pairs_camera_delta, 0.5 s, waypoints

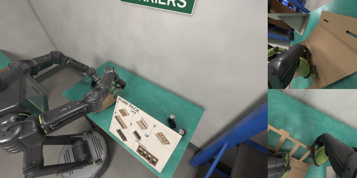R -130 1 1046, -26 75 61, 83 -15 54, 0, tips 18 40 103, 19 54 110, 7 45 63, -10 42 56, -22 42 51. L -243 24 1123, 35 46 82, -51 -64 58, 25, tips 17 -19 106, 17 -74 107, 6 -43 74, -10 -40 66, -22 -39 60. Base. Camera 1675, -5 -65 -76

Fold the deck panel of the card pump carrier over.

R: position x=-9 y=+5 z=-2 rotation rx=+0.6 ry=+0.1 rz=-0.1 thumb thumb_x=+2 thumb_y=+13 thumb_z=-5 index index_x=+5 index_y=-19 index_z=-15 middle middle_x=+0 middle_y=-1 middle_z=+1 ring ring_x=+0 ring_y=+1 ring_z=-1 little little_x=+0 little_y=+0 little_z=+0 | L: position x=+0 y=+2 z=+4 rotation rx=+0.0 ry=-0.1 rz=+0.1 grip=+1 thumb thumb_x=-1 thumb_y=+0 thumb_z=+0 index index_x=+0 index_y=-1 index_z=+0 middle middle_x=+0 middle_y=+0 middle_z=-1 ring ring_x=+0 ring_y=+0 ring_z=-1 little little_x=+0 little_y=+0 little_z=+0 | base forward=+0 left=+0 turn_left=+0.0
